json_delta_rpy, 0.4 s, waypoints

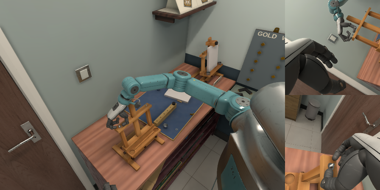R 596 -284 1054, -12 12 -99, 96 28 -8, 14, tips 17 27 107, 18 67 108, 6 44 72. L 598 42 1080, 42 -53 -73, -8 78 -62, 42, tips 15 -18 124, 24 -76 126, 6 -76 126. Base. Camera 452 250 1696, 3 -77 -64, -100 1 -6

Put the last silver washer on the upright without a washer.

{"right": {"position": {"x": 0.9, "y": -2.1, "z": 10.0}, "thumb": {"thumb_x": 0.5, "thumb_y": -1.3, "thumb_z": 0.7}, "index": {"index_x": 0.0, "index_y": 0.1, "index_z": 0.0}, "middle": {"middle_x": 0.0, "middle_y": -0.5, "middle_z": 1.7}}, "left": {"position": {"x": -0.2, "y": -1.0, "z": 0.1}, "rotation": {"roll": 0.6, "pitch": 0.0, "yaw": -0.6}, "thumb": {"thumb_x": 0.0, "thumb_y": 0.4, "thumb_z": 0.0}, "index": {"index_x": -0.1, "index_y": 0.1, "index_z": 0.0}, "middle": {"middle_x": -0.2, "middle_y": -0.5, "middle_z": -0.1}}, "base": {"forward": -0.1, "left": -0.1, "turn_left": 0.0}}
